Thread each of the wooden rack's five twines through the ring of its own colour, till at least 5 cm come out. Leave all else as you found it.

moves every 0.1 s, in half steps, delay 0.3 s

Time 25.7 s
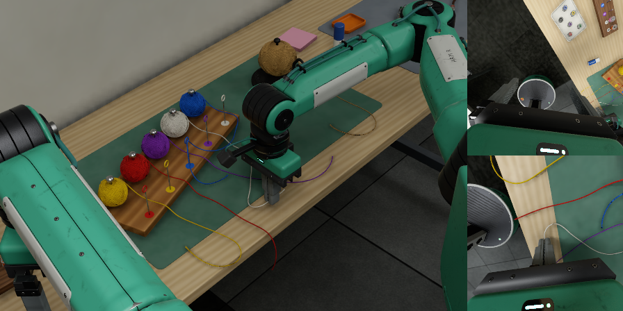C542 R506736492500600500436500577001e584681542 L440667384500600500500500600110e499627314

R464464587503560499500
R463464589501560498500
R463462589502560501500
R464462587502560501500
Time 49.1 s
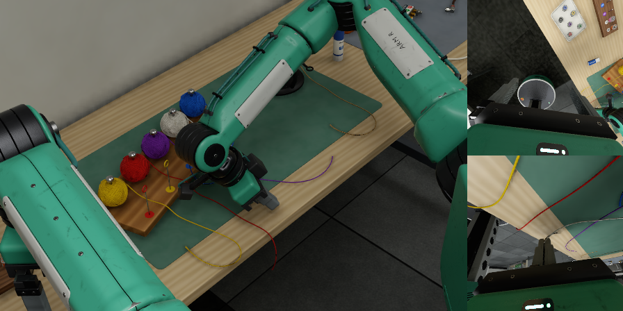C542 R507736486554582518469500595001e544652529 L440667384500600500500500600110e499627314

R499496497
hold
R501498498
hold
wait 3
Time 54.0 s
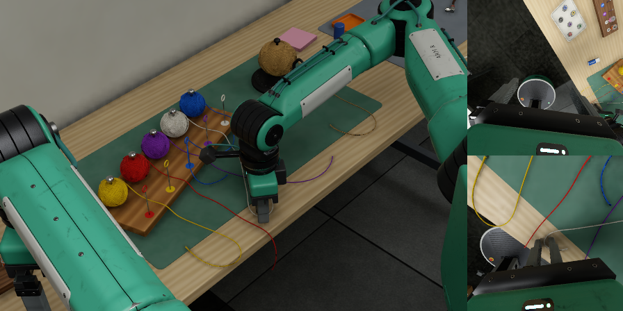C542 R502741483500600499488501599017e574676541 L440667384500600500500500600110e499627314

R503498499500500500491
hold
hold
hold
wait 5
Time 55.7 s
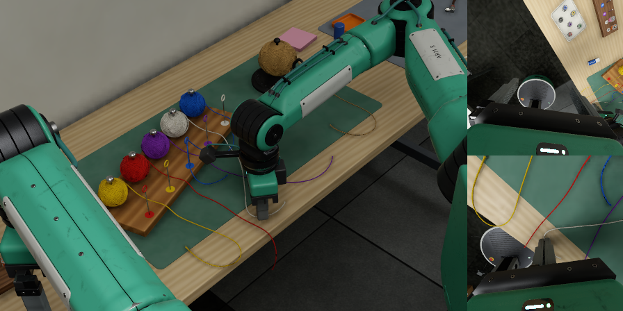C542 R502741483500600499488501599001e574676541 L440667384500600500500500600110e499627314

R498476517500506500500
R492452535502510501500
R490440547502514501500
R489444553500516500500
R482454570500520500500
R475462587500524500500
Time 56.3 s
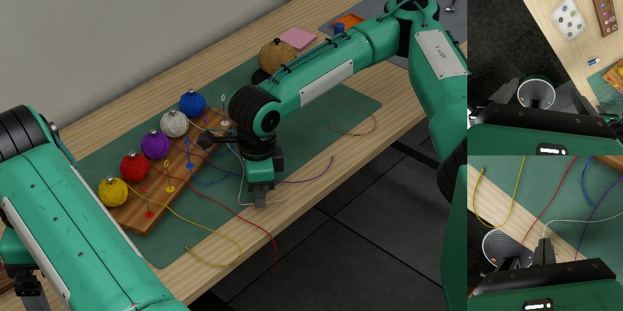C542 R500733490500600500495500600001e578677542 L440667384500600500500500600110e499627314

R472466597502526501500
R471466598502526501500
R471466598503528499500
R472466597503528499500
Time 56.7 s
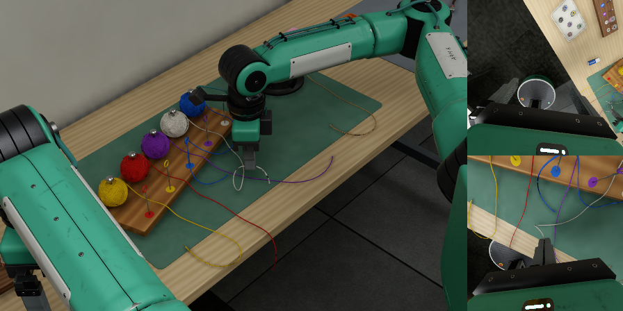C542 R496725505500600499509501600001e581678542 L440667384500600500500500600110e499627314

R473468590502524501500
R474472581502520501500
R463482564502514501500
R449492547e449468493
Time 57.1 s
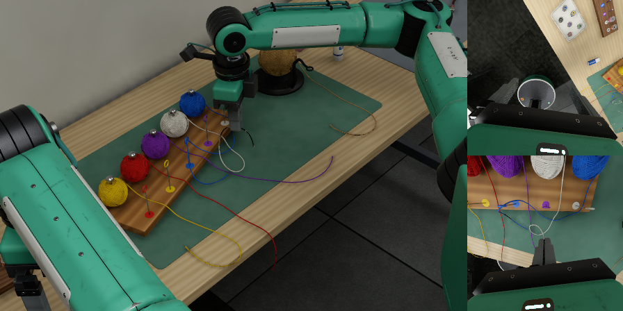C542 R490718529500600499531501595001e581678542 L440667384500600500500500600110e499627314

R427498542503502499500e427454487
R411500547
R402502549
R403502547
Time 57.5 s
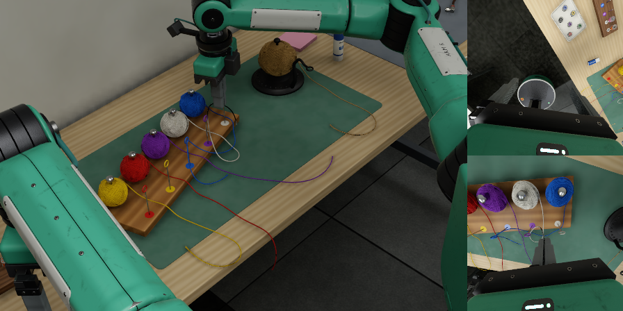C542 R481716540500600498537501593001e575674541 L440667384500600500500500600110e499627313

R406502547
R412502543
R429500534e403488452
R448500524
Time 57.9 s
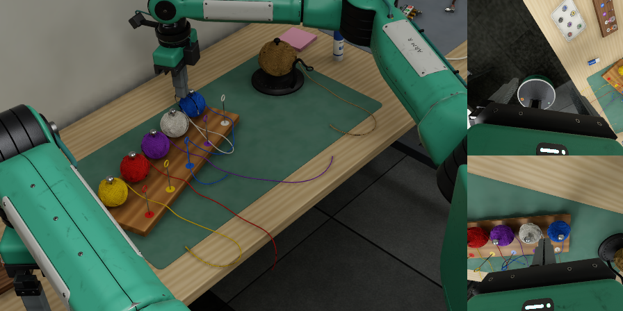C542 R461716551501600499537501593001e555666536 L440667385500600500500500600110e499627314

R476498510501498498500
R506498494498496492500
R542494477495494484500
R572490464493492476500
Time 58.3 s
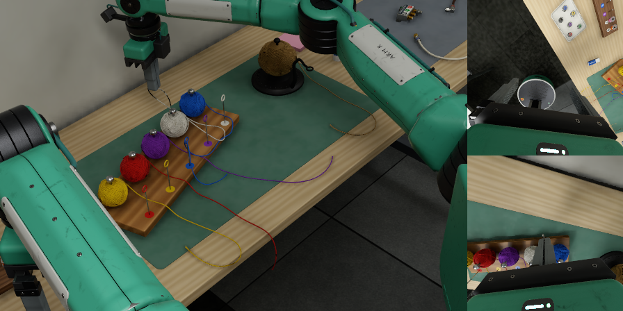C542 R447717558501600499537501593001e536663527 L440667384500600500500500600110e499627313

R587490459491490470500
R585490458491490470500e529494514
R572492464494492478500
R558492473495496488500
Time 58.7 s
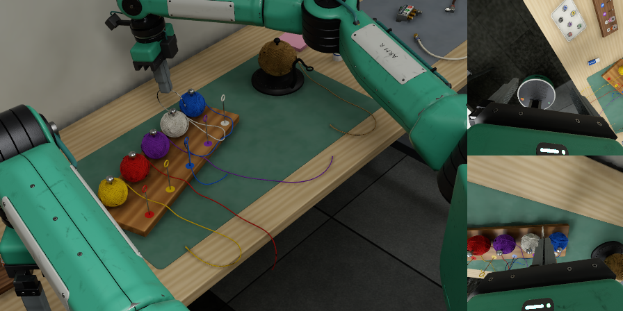C542 R459716552518598494532500595001e539663529 L440667384500600500500500600110e499627313

R550492480
R544492483
R526494489
R512496495
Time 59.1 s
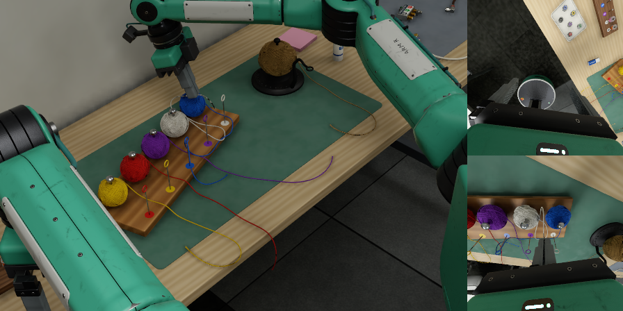C542 R471715546528596492528500596001e546663532 L440667384500600500500500600110e499627313

hold
hold
hold
hold
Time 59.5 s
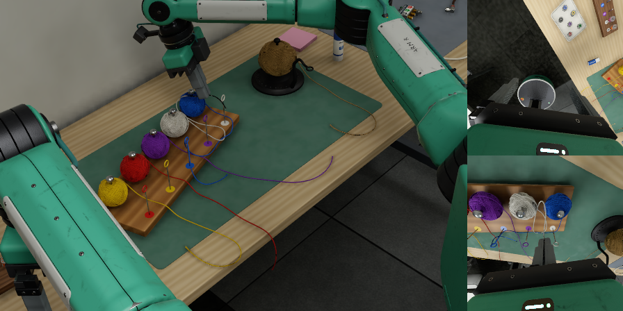C542 R475714545528596491528501596001e552664535 L440667384500600500500500600110e499627313

hold
R493498505494498478500
R485498510490496460500
R485498503492496468500e410490453
hold
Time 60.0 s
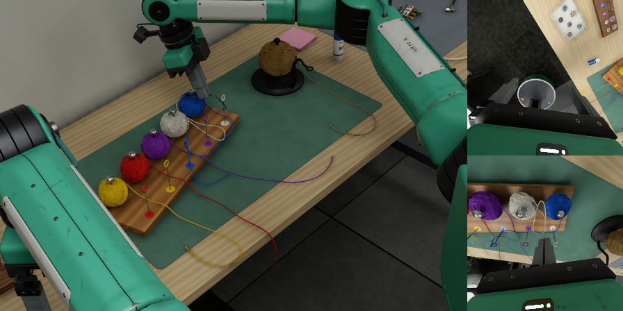C542 R475714545530595491528501596001e552664535 L440667384500600500500500600110e499627313

hold
hold
hold
hold
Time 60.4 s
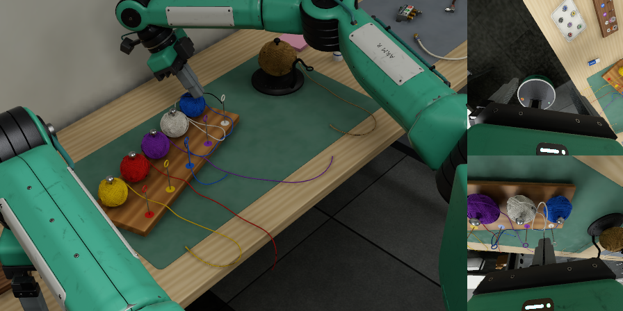C542 R473715547546588487526501597001e537662528 L440667384501600500500500600110e499627313

R497498496
R497498496
hold
hold
